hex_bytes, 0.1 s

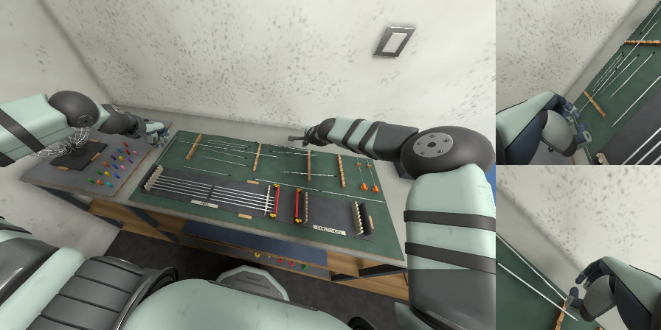R 245 507 522, -1 98 19, 28 -18 94, 2, tips 15 29 90, 15 51 92, 5 37 62, -9 34 56. L -299 420 421, 0 100 0, -21 0 -98, 2, tips 14 -29 91, 15 -51 92, 5 -37 62, -8 -34 55. Base. Head 12 52. Camera 626, 0 79 61, 100 0 0

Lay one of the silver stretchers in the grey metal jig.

84D8138AD7E37F9808F89800800800800800800800800800800800800800800800800800800F82800800800800800800800800800800800800800800800800800
